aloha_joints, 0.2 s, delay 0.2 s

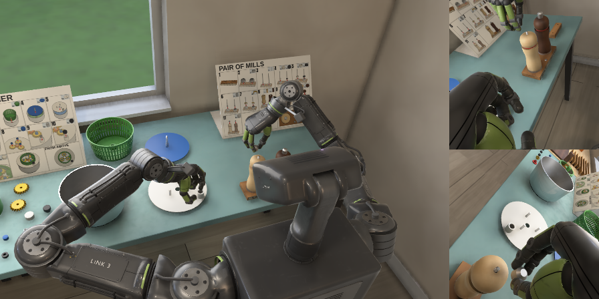R joints 71 28 -38 72 89 -101 -51, 539 -153 196, -1 0 -100, 0 100 0, 8, tips 15 34 124, 24 57 126, 6 58 125, -10 42 56, -22 41 51. L joints 99 62 -87 124 108 -55 24, 371 104 217, -28 -28 -92, -71 70 0, 14, tips 18 -26 107, 17 -68 108, 6 -44 74, -10 -40 66, -22 -39 59. Torso joints 369. Base. Camera -336 341 1079, 68 -29 -67, -34 -94 6
[1.735, 1.077, -1.525, 2.156, 1.876, -0.955, 0.416, 0.15, 0.018, -0.026, 0.107, 0.017, -0.068, 0.108, 0.006, -0.044, 0.074, -0.010, -0.040, 0.066, -0.022, -0.039, 0.059, 1.236, 0.481, -0.665, 1.253, 1.552, -1.768, -0.887, 0.09, 0.015, 0.034, 0.124, 0.024, 0.057, 0.126, 0.006, 0.058, 0.125, -0.010, 0.042, 0.056, -0.022, 0.041, 0.051, 0.369, 0.000, 0.000, 0.000]

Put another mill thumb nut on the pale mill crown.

[1.735, 1.078, -1.525, 2.157, 1.876, -0.955, 0.417, 0.15, 0.018, -0.026, 0.107, 0.017, -0.068, 0.108, 0.006, -0.044, 0.074, -0.010, -0.040, 0.066, -0.021, -0.039, 0.059, 1.221, 0.492, -0.659, 1.289, 1.559, -1.768, -0.866, 0.00, 0.018, 0.048, 0.120, 0.021, 0.048, 0.123, 0.006, 0.051, 0.123, -0.010, 0.043, 0.055, -0.022, 0.042, 0.051, 0.369, 0.000, 0.000, 0.000]
